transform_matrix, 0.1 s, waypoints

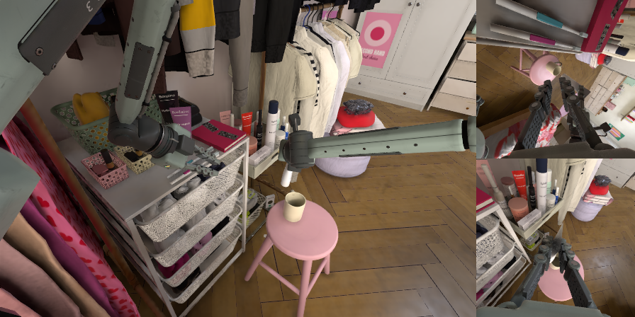R 714 132 736, 76 19 -63, 23 -97 -2, 12. L 519 295 777, 61 -28 -74, 79 26 55, 18. Head 26 38. Camera 146 38 1153, 71 35 -62, 44 -90 0
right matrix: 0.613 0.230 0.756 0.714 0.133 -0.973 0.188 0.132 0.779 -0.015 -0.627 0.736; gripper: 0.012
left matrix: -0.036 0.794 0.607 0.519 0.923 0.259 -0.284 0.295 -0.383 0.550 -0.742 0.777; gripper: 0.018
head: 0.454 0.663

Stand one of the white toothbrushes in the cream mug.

right matrix: 0.613 0.134 0.779 0.732 0.080 -0.991 0.108 0.121 0.786 -0.004 -0.618 0.714; gripper: 0.009
left matrix: -0.355 0.747 0.562 0.506 0.822 0.536 -0.194 0.320 -0.446 0.393 -0.804 0.776
head: 0.454 0.661
